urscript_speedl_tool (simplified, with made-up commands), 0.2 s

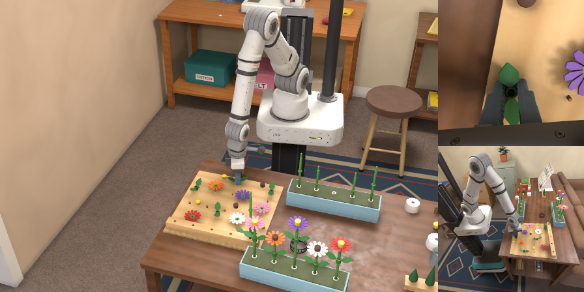R 36 1257 1536, 1 100 0, -1 0 -100, 14. Base. Camera 1279, -2 58 81, 100 3 0

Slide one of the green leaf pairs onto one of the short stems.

speedl(in_tool([0.014, 0.002, -0.120, 0.00, 0.00, 0.00]), a=5)
rq_move(233)
set_base([0.000, 0.000, 0.00])
